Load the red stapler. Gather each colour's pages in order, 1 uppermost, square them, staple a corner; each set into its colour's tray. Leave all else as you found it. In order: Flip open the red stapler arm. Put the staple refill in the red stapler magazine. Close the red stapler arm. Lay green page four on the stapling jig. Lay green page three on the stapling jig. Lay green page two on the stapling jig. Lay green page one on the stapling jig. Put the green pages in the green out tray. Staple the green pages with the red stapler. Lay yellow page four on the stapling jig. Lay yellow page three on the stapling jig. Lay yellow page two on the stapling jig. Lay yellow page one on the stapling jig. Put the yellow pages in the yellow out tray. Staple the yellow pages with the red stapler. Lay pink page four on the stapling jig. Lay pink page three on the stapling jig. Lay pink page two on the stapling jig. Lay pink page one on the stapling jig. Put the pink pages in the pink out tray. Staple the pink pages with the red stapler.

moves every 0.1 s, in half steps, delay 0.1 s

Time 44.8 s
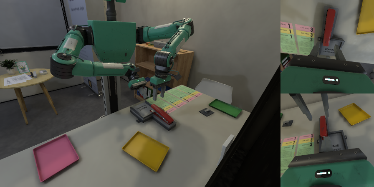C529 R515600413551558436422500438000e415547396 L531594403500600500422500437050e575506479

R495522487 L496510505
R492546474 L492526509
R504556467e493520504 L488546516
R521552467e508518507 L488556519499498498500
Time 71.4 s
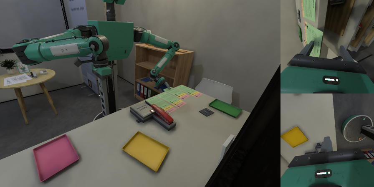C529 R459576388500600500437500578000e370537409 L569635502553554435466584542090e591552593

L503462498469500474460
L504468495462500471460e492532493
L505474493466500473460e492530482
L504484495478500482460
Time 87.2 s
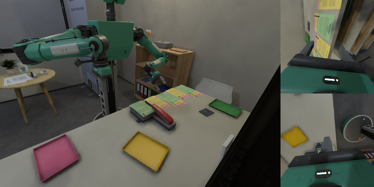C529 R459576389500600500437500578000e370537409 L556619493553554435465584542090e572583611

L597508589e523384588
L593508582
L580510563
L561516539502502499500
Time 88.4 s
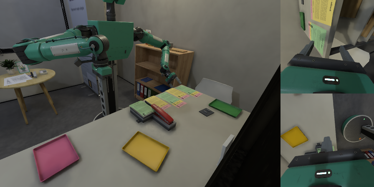C529 R459576389500600500437500578000e370537409 L595629516553555435466584543090e577555633

hold
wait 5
L497498499
hold
hold
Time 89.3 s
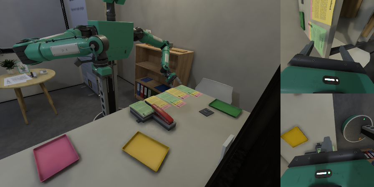C529 R459576389500600500437500578000e370537409 L596630516553555435466584543090e577555633

hold
L509516488
L518534476
L514536480498498501500
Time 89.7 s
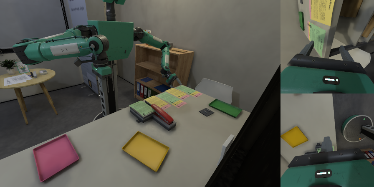C529 R459576389500600500437500578000e370537409 L597633513553555435466584543090e577557632

L502526496
L485512518
L471502533
L464502542
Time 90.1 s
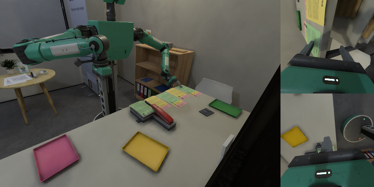C529 R459576389500600500437500578000e370537409 L597637514553554435465584542091e576562630

L467502540
L480502525
L492500509
L496484505
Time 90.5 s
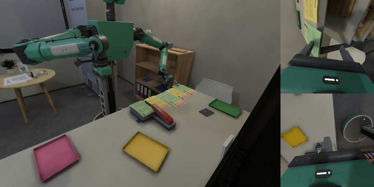C529 R459576389500600500437500578000e370537409 L592637520553554435466584541091e575559634

L498468504499500498500
L500462500485500486500
L502464496469500474460e490516506
L503468494464500470460
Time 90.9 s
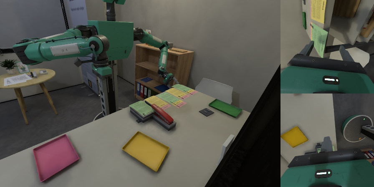C529 R459576389500600500437500578000e370537409 L592630520558541429474591531085e574558636

L505474493465500472460
L502484496477500481460
L500492500491500492460
L500494500495500496476
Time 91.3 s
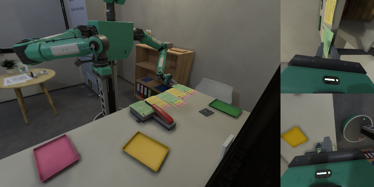C529 R459576389500600500437500578000e370537409 L593627519562520424488598515014e571563636

L498494501496500498500
hold
hold
hold
L498482501
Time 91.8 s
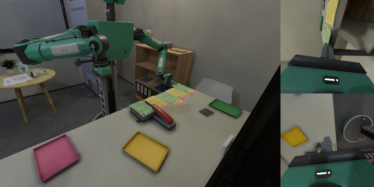C529 R459576389500600500437500578000e370537409 L593626519562517424489599513002e571563636

L497462502
L490436499
L481418490
L455424470
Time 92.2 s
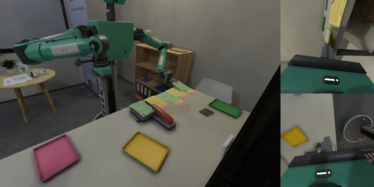C529 R459576389500600500437500578000e370537409 L592616518562518424489598513002e573556638

L431444448
L411468429
L399480420e483608434
L392486417e474616415
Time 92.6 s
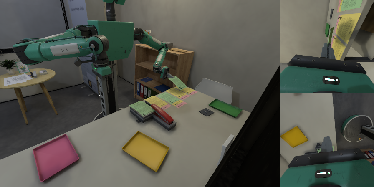C529 R459576389500600500437500578000e370537409 L578606508562518424489598514002e572566633

L391486415e464618405
L391488415e455614397
L391486415e447604388
L392486417e439592383
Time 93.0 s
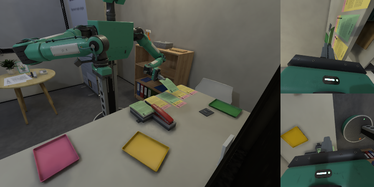C529 R459576389500600500437500578000e370537409 L554603489562518424489598514002e564591613

L392486417e431580380
L393488418e425566382
L392488417e420554380
L390490420e416542387
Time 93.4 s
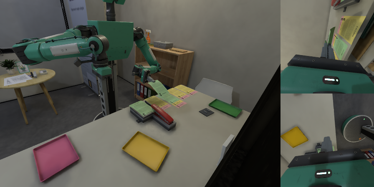C529 R459576388500600500437500578000e370537409 L527600468562517424489598514002e543613580

L386490427e413530393
L385492432e409520402
L388498438e411512413
L405516446e425506434
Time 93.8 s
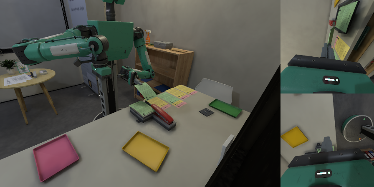C529 R459576388500600500437500578000e370537409 L502599451562517424489598513002e523618558

L429534458
L463550468501502502500
L495558475505502504500
L520550470510502510500
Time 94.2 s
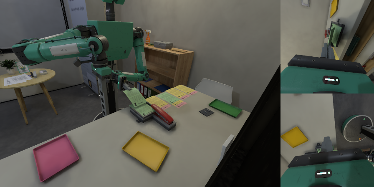C529 R459576388500600500437500578000e371537409 L489607442562518424489598514002e514618552

L534534462518500515500
L540518456522500518500
L540508454523500519500e507484459
L538500457524500521500
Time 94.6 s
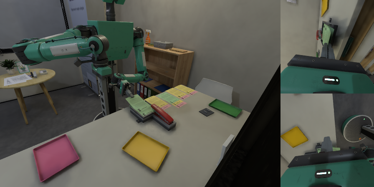C529 R459576388500600500437500578000e371537409 L495614434560532427480595525002e514617549

L532498468523500519500
L522498478517500513500
L512496489510500510500
L505498497
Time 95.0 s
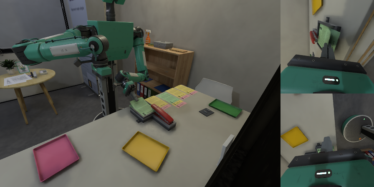C529 R459576388500600500437500578000e370537409 L502615425554551434468586540002e514613540

hold
hold
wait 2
L502498503
L504498502
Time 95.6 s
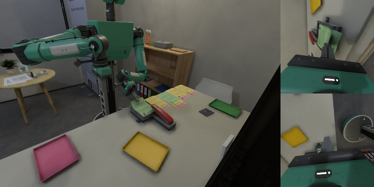C529 R459576388500600500437500578000e370537409 L502615425553554435466584542002e514613539

hold
hold
hold
L502498503500500500512
hold
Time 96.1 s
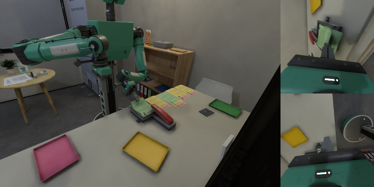C529 R459576388500600500437500578000e370537409 L503615425553554435466584542002e514613540

hold
L499498503
L495498507
L488498516
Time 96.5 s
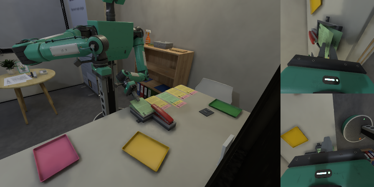C529 R459576388500600500437500578000e370537409 L503615425553554435466584542014e514613540

L481496532
L470496552
L481498571500500500540
L507502584500500500540
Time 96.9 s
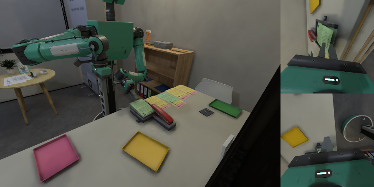C529 R459576388500600500437500578000e370537409 L498614431553554435466584542014e513615544

L540506590500500500540
R502498503 L570510589500500500540e564508588
L588514588500500500533e575498595
L593516590e575492602
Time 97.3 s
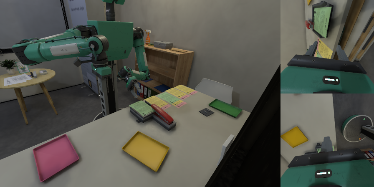C529 R459576388500600500437500578000e371537409 L506616450552554435466584542077e521619561

L590514589e570484605
L590514589e569476608
L584514578e561468599
L576516567e554464586
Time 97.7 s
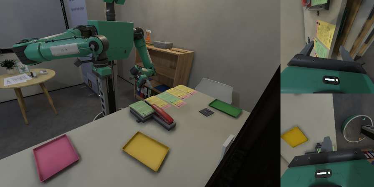C529 R459576388500600500437500578000e370537409 L526619469552555434466584542090e538616585

L561516546
L546518520
L534518503
L529518497
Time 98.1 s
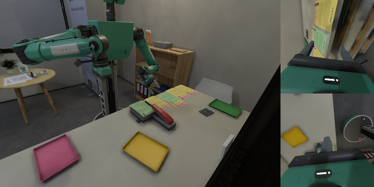C529 R459576389500600500437500578000e370537409 L540623479552555435466584542090e547609600

L529518497
L527520498
L522516499
L517510497
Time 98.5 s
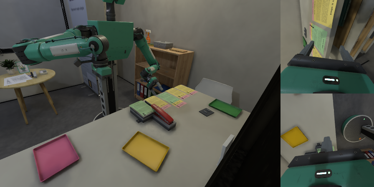C529 R459576388500600500437500578000e370537409 L547628478552555435466584542090e549607601

L509504499
hold
hold
L501498502
hold
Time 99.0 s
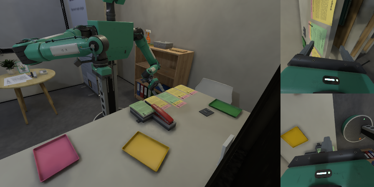C529 R459576388500600500437500578000e370537409 L549630478553555435466584542090e550607601

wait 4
L497498502
hold
hold
hold
L509518488
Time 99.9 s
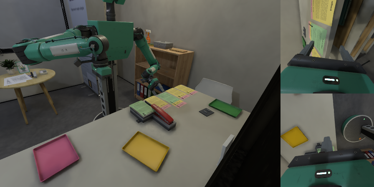C529 R459576388500600500437500578000e370537409 L549630477553555435466584542090e550607601

L518538478
L513536483
L502526499
L486514520
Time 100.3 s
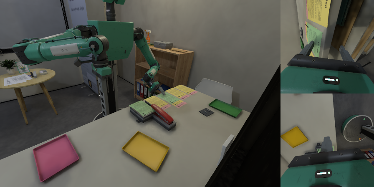C529 R459577388500600500437500578000e370537409 L552636474553555435466584542090e549608599

L473504534
L467504542
L468504541
L479504528
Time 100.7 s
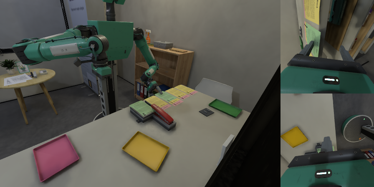C529 R459576389500600500437500578000e370537409 L546637480553554434466584542091e547608604

L493500511
L498486504
L499470503499500498500
L503462501485500486500e501498506
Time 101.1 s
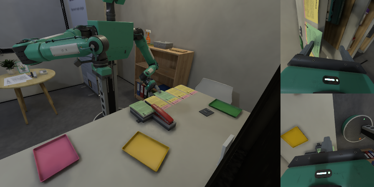C529 R459577388500600500437500578000e370537409 L545635482553554434466584542090e546608606

L504464500469500474460e488502519
L504470495462500471460e477506520
L506474494466500473460
L502484496478500482460
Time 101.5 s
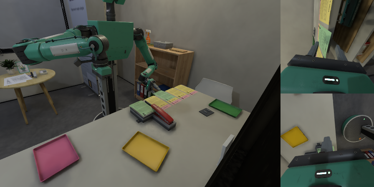C529 R459576389500600500437500578000e370537409 L546628481560528425482596522050e544608610

L500492500491500492460
L499494503495500496477
L499496503496500498500
L501496502
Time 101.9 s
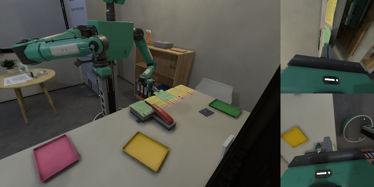C529 R459576388500600500437500578000e370537409 L546626481562518423489598514002e541609611

hold
hold
hold
L499486503
L497468502
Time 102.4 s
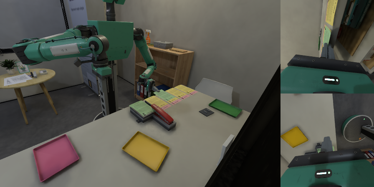C529 R459576388500600500437500578000e370537409 L546626481562517423489598513002e541609611

L494442501
L486422496
L466422480e499514459
L444430463
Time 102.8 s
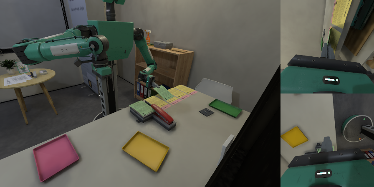C529 R459576388500600500437500578000e370537409 L544614480562518423489598514002e543609610

L424446444
L409462430
L401472428e429538393
L397474430e428526394
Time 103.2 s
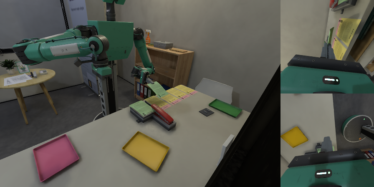C529 R459576388500600500437500578000e370537409 L529603469562518424489598514002e533617592

L395482434e421520402
L392490437e417512412
L395498442e421506423
L406508448e430500434
